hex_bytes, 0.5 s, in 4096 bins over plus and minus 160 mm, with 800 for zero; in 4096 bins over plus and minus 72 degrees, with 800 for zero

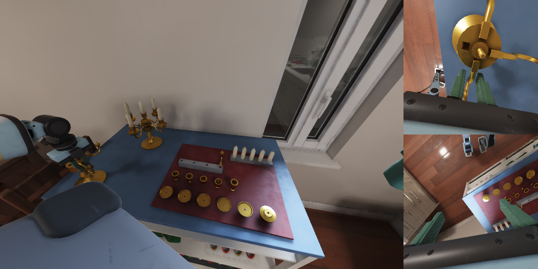R 251 111 53, 0 100 0, -86 0 50, 110. L -504 454 382, 0 100 0, 38 0 92, 22. Base. Head 30 36. Camera 590, 0 59 80, 100 0 0

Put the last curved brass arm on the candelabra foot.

8008008008008008000007FD7F9615800800800CDD800800800800800
